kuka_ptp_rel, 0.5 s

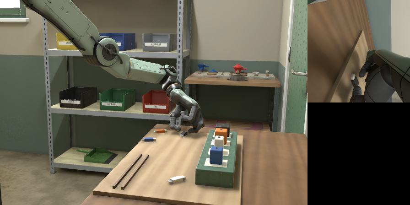R joints -53 42 36 -49 -97 56, 540 341 825, -16 -63 -76, 97 -25 0, 15, tips 22 32 129, 23 80 130, 8 53 90, -13 49 80. Torso joints 684. Base. Camera 641 -974 1201, -16 97 -20, 99 16 1

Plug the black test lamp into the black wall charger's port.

PTP_REL {A1 0.10, A2 0.13, A3 -1.83, A4 0.11, A5 1.18, A6 1.22}
GRIP(15.0)
